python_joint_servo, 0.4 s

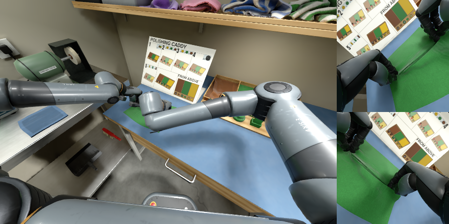R joints 83 30 -88 113 48 -95 121, 503 72 838, 2 0 -100, 95 -31 1, 0, tips 13 51 118, 23 46 123, 6 58 123, -13 50 121. L joints 85 85 -101 118 76 -28 25, 579 219 838, 0 -2 -100, -83 56 -1, 0, tips 14 -38 123, 24 -49 125, 6 -53 124, -13 -48 120. Torso joints 545. Base. Head 5 49. Camera 127 6 1298, 66 5 -75, 8 -100 0
right.servo_j([1.455, 0.516, -1.537, 1.969, 0.842, -1.661, 2.114])
right.gripper.move(0.000)
right.move_thumb(0.013, 0.051, 0.118)
right.move_index(0.023, 0.046, 0.123)
right.move_middle(0.006, 0.058, 0.123)
right.move_ring(-0.013, 0.050, 0.121)
left.servo_j([1.475, 1.481, -1.760, 2.062, 1.330, -0.487, 0.444])
left.gripper.move(0.000)
left.move_thumb(0.014, -0.038, 0.123)
left.move_index(0.024, -0.049, 0.125)
left.move_middle(0.006, -0.053, 0.124)
left.move_ring(-0.013, -0.048, 0.120)
torso.move(0.545)
base.move(0.000, 0.000, 0.000)
head.move(0.082, 0.849)

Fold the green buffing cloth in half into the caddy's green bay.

right.servo_j([1.454, 0.515, -1.535, 1.965, 0.845, -1.660, 2.112])
right.move_thumb(0.021, 0.074, 0.105)
right.move_index(0.022, 0.027, 0.112)
right.move_middle(0.006, 0.051, 0.120)
left.servo_j([1.474, 1.477, -1.761, 2.057, 1.331, -0.486, 0.442])
left.gripper.move(0.001)
left.move_thumb(0.023, -0.075, 0.103)
left.move_index(0.022, -0.026, 0.112)
left.move_middle(0.006, -0.044, 0.119)
left.move_ring(-0.012, -0.048, 0.121)
